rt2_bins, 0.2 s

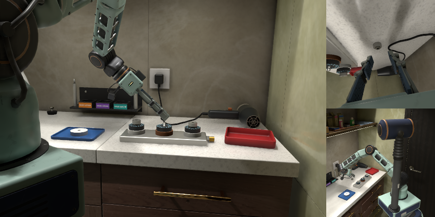R 653 182 916, 50 -52 -69, 72 70 -1, 47. Base. Camera -93 -360 1107, 80 57 -19, 59 -81 2

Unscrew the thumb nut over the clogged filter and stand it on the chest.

0 128 126 117 128 128 128 168 128 128 128
